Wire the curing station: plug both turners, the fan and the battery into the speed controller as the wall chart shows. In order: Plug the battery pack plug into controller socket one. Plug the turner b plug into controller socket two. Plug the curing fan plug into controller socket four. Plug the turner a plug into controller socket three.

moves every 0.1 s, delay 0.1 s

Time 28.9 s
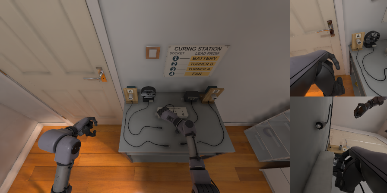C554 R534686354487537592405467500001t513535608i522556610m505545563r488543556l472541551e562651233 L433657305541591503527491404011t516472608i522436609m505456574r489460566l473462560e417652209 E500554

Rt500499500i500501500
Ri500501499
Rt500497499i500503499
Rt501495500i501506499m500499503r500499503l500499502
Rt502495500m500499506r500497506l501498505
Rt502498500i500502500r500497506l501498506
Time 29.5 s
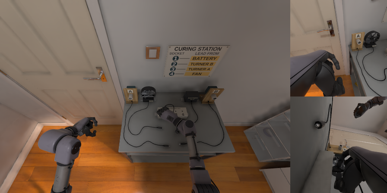C554 R534686354487537592405468500009t514530608i522563609m505544565r488542558l472540553e562651233 L433657305541591503527491404011t516472608i522436609m505456574r489460566l473462560e417652209 E500554

Rt501500500m500500506r500498506l500498505
R500499500m500500506r500499505l500499504
R499499499
R499499499r500500502
Rm500500501
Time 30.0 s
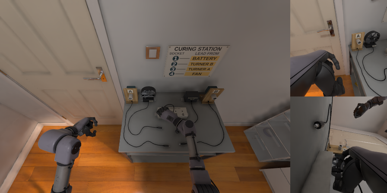C554 R534686354487537592405468500009t515530608i522563609m505544574r489540566l473538559e562652233 L433657305541591503527491404011t516472608i522436609m505456574r489460566l473462560e417652209 E500554

hold
hold
R501498488
R502496474
R504490461
R505482457498501501500t500498500i500502500
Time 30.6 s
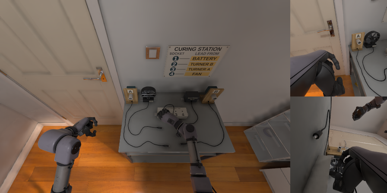C554 R535683344487537592405468500008t515530608i522563609m505544574r489540566l473538559e563655222 L433657305541591503527491404011t516472608i522436609m505456574r489460566l473462560e417652209 E500554

R511482460492506506500
R517487467486511511500i500502500
R520492474483515514500
R519496480483516515500
R518499483482516515500
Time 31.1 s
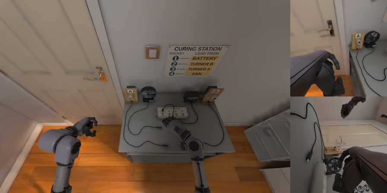C554 R544678327495557582416454527011t515528608i523565609m505544574r489540566l473538559e562657202 L433657305541591503527491404011t516472608i522436609m505456574r489460566l473462560e417652209 E500554

R517501484482516514500
R517501486482516514500
R517502486481516514500
R517503487481516514500
R517503487482516514500
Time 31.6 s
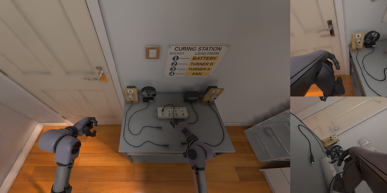C554 R553679318497581559442451565011t515528608i523565609m505544574r489540566l473538559e560657195 L433657305541591503527491404011t516472608i522436609m505456574r489460566l473462560e417652209 E500554

R517504487481516514500
R517504487481516514500
R517504487481515514500
R517504487482515514500
R518505486482516514500
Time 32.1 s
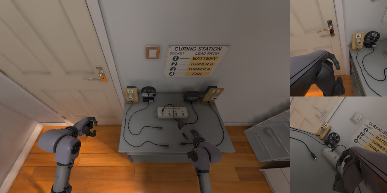C554 R562682310486594531476467591011t515528608i523565609m505544574r489540566l473538559e567657194 L433657305541591503527491404011t516472608i522436609m505456574r489460566l473462560e417652209 E500554

R517506486481515514500
R518507485481515514500
R518508485482515514500
R517511485483514513500
R515513487486511511500
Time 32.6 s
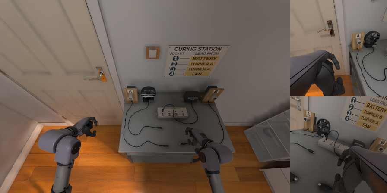C554 R570686300466594505508497600011t515528608i523565609m505544574r489540566l473538559e581654193 L433657305541591503527491404011t516472608i522436609m505456574r489460566l473462560e417652209 E500554

R511514491490508507500
R507514494493505504500
R503510497497503502500
hold
R500500500500500500500
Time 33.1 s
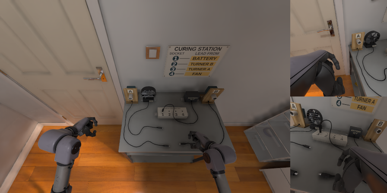C554 R573692297459591499516509598011t515528608i523565609m505544574r489540566l473538559e586652192 L433657305541591503527491404011t516472608i522436609m505456574r489460566l473462560e417652209 E500554

hold
R499500500
R495502499500501500500
R490504498500502500500
R487508497500503500500
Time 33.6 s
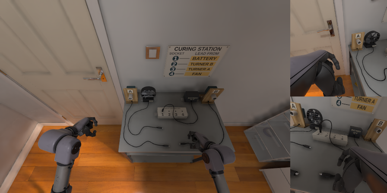C554 R571692297459591499518509598011t515528608i523565609m505544574r489540566l473538559e582653192 L433657305541591503527491404011t516472608i522436609m505456574r489460566l473462560e417652209 E500554

R486511497500503500500
R488514498500502500500
R491515499500502499500
R495514499
R497513499
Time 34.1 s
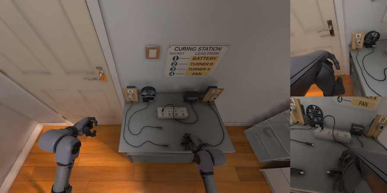C554 R566699296459591501522509597011t515528608i523565609m505544574r489540566l473538559e572656191 L433657305541591503527491404011t516472608i522436609m505456574r489460566l473462560e417652209 E500554

R499509499
R500506500
R500503500
hold
hold
R500501500
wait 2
Rt501505501i500497501
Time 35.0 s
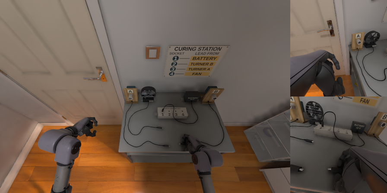C554 R566702296460591501522509597011t515528608i522565609m505544574r489540566l473538559e571656191 L433657305541591503527491404011t516472608i522436609m505456574r489460566l473462560e417652209 E500554

Rt500506500i499496500
hold
Ri500495500
Ri500495500
hold
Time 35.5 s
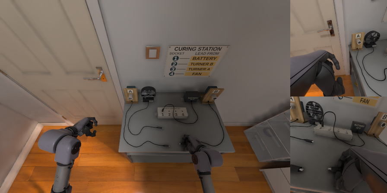C554 R566702296460591501522509597003t516533608i522559609m505544574r489540566l473538559e571656191 L433657305541591503527491404011t516472608i522436609m505456574r489460566l473462560e417652209 E500554

Rt500498500i500500499
Rt501504498i500495497m500500499r500500499l500500499
Rt501511495i499490494m500500497r500500497l500500497
R500501500t502515493i499487492
Rt502512494i499490494m500500497r500500497
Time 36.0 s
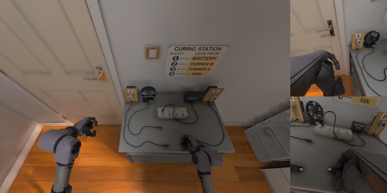C554 R566702296460591501522509597000t515535607i522556608m505544572r489540564l473538557e571656191 L433657305541591503527491404011t516472608i522436609m505456574r489460566l473462560e417652209 E500554

Rt502511496i499491496m500500497r500500497l500500498
Rt502512495i499489495m500500497l500500498
Rt503514494i499488494m500500497r500500497l500500498
Rt503515493i499487492m500500497r500501497l500501498
R499497501501498500500t503516493i499486492m500500497l500501498
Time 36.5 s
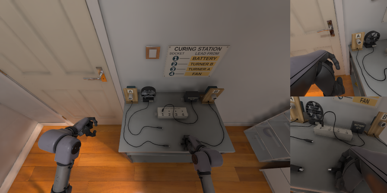C554 R566702296460591501522509597000t515535607i522555608m505544567r489540559l473538554e571656191 L433657305541591503527491404011t516472608i522436609m505456574r489460566l473462560e417652209 E500554

R499490503503495498500m500500497r500501497l500501498
R499483506506492495500t503514494i499488494m500500497r500501498l500501498
R497479510508489493500t503509496i499492496r500501498l500501498
R495479515509486492500t504506497i500494497m500501498r500501499
R494478520511482491500r500501499l500501499
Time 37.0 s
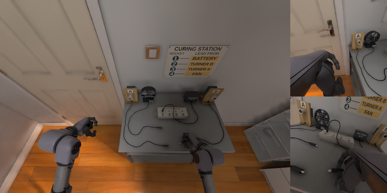C554 R565694300468595505505497600000t514535608i522556609m505544563r488542556l472540551e571656193 L433657305541591503527491404011t516472608i522436609m505456574r489460566l473462560e417652209 E500554

R493479524513480489500
R492481525514479488500t503508496
R490484525514478488500t502510495i499492495
R489486525514478488500t502512494i499490494
R489487525514479488500t503513493i499489493
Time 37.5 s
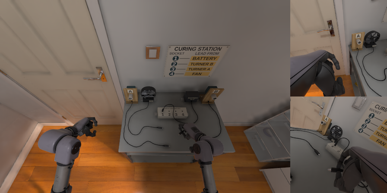C554 R561685314485597520464476590000t514535608i522555609m505545562r488543556l472540551e570657204 L433657305541591503527491404011t516472608i522436609m505456574r489460566l473462560e417652209 E500554

R489488524515479488500t504515492i499487492
R489489524515478488500t504516491i499486491
R488491523514478488500t504516492
R487491524514478488500
R487492523514478488500
